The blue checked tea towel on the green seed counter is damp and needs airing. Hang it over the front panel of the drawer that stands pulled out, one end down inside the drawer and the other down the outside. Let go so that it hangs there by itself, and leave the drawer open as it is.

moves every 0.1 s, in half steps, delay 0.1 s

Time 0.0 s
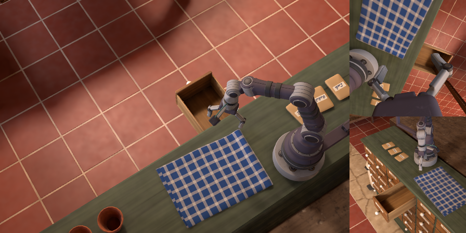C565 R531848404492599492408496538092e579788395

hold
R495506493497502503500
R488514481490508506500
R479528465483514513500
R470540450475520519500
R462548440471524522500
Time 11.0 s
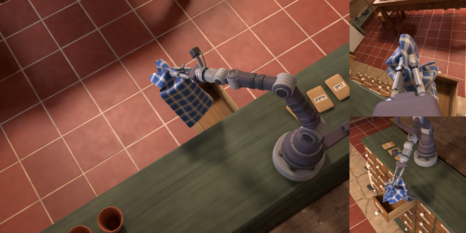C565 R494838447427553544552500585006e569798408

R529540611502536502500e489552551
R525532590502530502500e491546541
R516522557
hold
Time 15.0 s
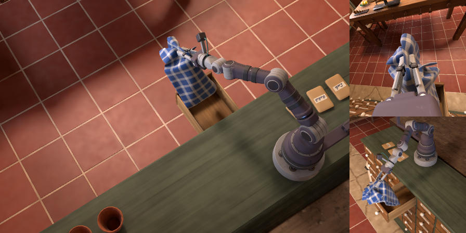C565 R499847468439551561571500570006e567808418

R508596490500502498500e503548533
R514604491498502498500e506556538
R523598499e514556540
R539568519e530538539
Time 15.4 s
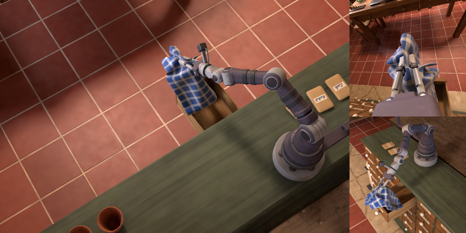C565 R500861467440551561571500570006e567814422

R553538538
R562514555
R559510558
R534526549502500502500
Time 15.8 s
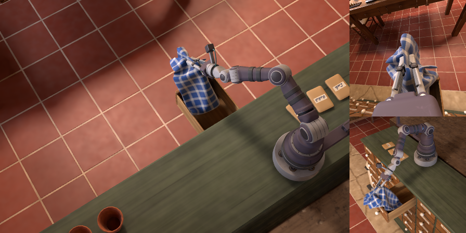C565 R508868473440552561572500570006e572818428

R504550536503500503500
R479572520505500505500
R469586512505500505500
R469590503505500505500
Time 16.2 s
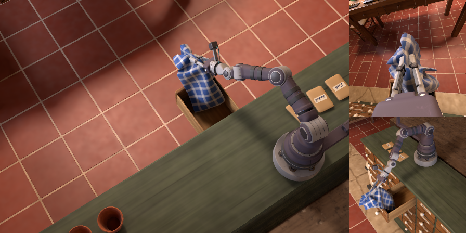C565 R509875478439550562571500570006e574824430

R472590498505500503500
R479578495505500503500
R485564495
R493540496503500503500
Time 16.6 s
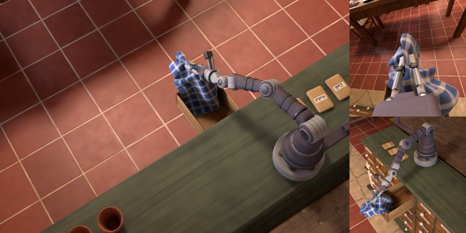C565 R505888479438547563572500570006e568839427

hold
R498508500
hold
hold
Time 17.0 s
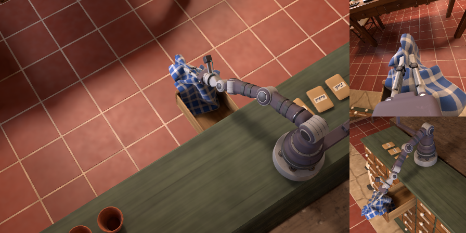C565 R504892478438545564571500570006e566845424

R500500500
hold
R500500500500500500540
R500500500500500500540
R500500500500500500540
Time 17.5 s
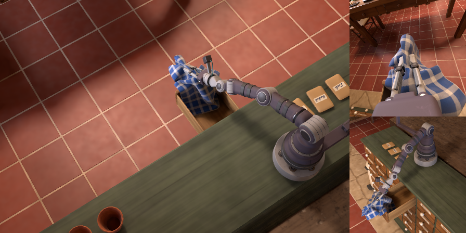C565 R504892478438545564571500570010e566846424

R500500500500500500539
hold
hold
hold
